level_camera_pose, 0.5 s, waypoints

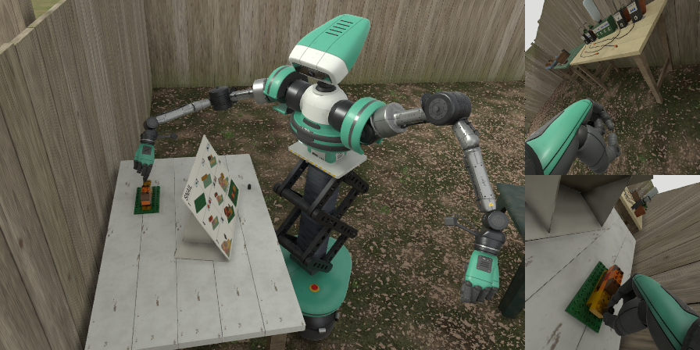R -435 927 1338, -24 97 -7, 18 -3 -98, 3, tips 15 33 124, 16 57 126, 6 45 63, -10 43 56, -22 41 51. L 591 827 696, 1 100 1, 40 -1 92, 0, tips 17 -37 106, 18 -57 108, 6 -43 74, -10 -40 66, -21 -39 59. Base. Camera 1001, 3 55 83, 100 -5 0
R391732585476597493518497402003t500500500i500500500m500500500r500500500l500500500 L648707424501600501540499592000t500500500i500500500m500500500r500500500l500500500 B500500500

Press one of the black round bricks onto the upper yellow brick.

R391733585476597493518497402000t502518494i503482493l500500501 L648707424500600501540499592000t500499500
